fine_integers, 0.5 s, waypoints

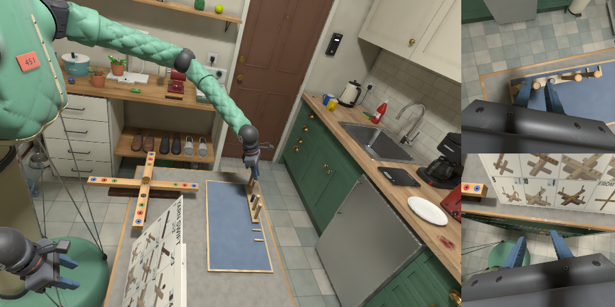R 365 -416 136, 48 22 -85, 42 -91 0, 50. L 948 86 143, 40 -15 -90, -35 -94 0, 27. Camera 613 -803 872, 17 81 -57, 98 -6 21
36482,-41611,13616,-28452,-6274,-8195,5014,94780,8608,14318,29471,-5296,6647,2712

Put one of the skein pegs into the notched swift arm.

36494,-41612,13609,-28449,-6273,-8192,5013,94795,8629,6583,29469,-5294,6644,2712
